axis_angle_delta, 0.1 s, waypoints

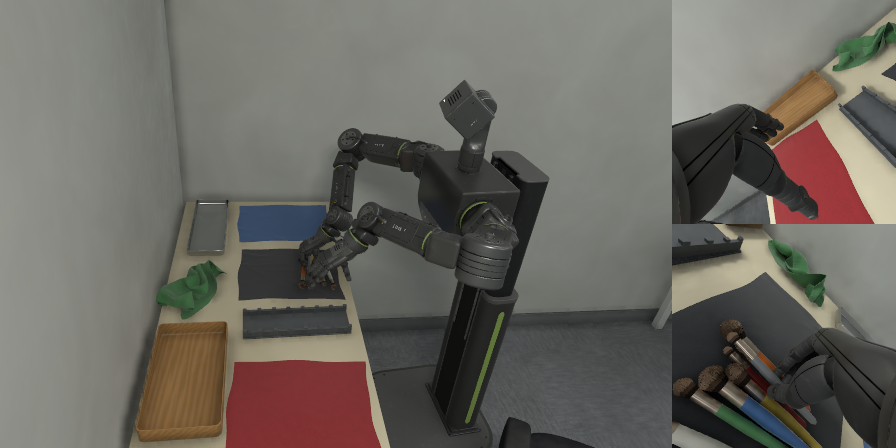R 440 -225 32, 0 2 -100, 100 -8 0, 6, tips 13 28 105, 18 47 105, 4 45 105, -10 44 102, -24 42 92. L 470 180 290, 0 0 -100, -100 0 0, 81, tips 13 10 103, 18 -89 104, 3 -90 105, -11 -90 102, -24 -88 86. Base. Camera 730 1151 1069, -22 -82 -52, -97 22 7

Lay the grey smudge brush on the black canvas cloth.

right position: 0.0 0.0 0.0; gripper: 0.9; thumb: 0.0 -0.1 0.0; index: 0.0 0.1 0.0; middle: 0.0 0.1 0.0; ring: 0.0 0.2 0.0; little: 0.0 0.3 0.0
left position: 0.0 0.0 0.0
